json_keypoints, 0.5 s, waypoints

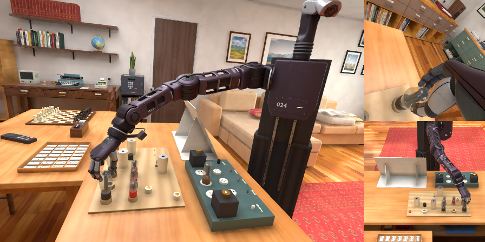R 633 -475 907, 0 0 -100, 98 -19 0, 29, tips 12 15 105, 20 57 106, 5 56 106, -8 34 55, -18 33 50. Base. Camera 1006 -31 1259, -85 -44 -28, -48 87 8
{"arm": {"points": [633.0, -474.9, 1026.8, 609.1, -469.9, 906.7, 657.4, -479.2, 906.8], "thumb": [12.3, 15.0, 104.8], "index": [19.7, 57.0, 105.8], "middle": [4.9, 56.5, 106.2], "ring": [-8.0, 33.8, 55.1], "little": [-17.8, 33.0, 49.8]}, "base": [0.0, 0.0, 0.000]}

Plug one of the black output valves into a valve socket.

{"arm": {"points": [632.9, -475.1, 1026.1, 617.5, -471.8, 906.1, 648.8, -477.8, 906.2], "thumb": [14.1, 36.6, 99.5], "index": [18.8, 49.2, 103.6], "middle": [4.9, 48.4, 102.1], "ring": [-8.0, 33.8, 51.6], "little": [-16.9, 33.0, 46.9]}, "base": [0.3, -0.1, 0.000]}
